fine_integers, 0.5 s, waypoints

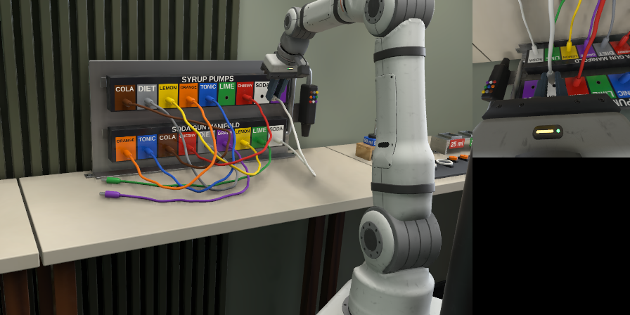R 525 -329 206, 43 -24 -87, 48 88 -1, 14. Base. Camera -145 845 421, 53 -80 -28, -82 -57 5
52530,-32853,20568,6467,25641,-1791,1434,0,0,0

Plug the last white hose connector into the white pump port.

53320,-33096,20425,6473,25649,-1789,0,12,0,0
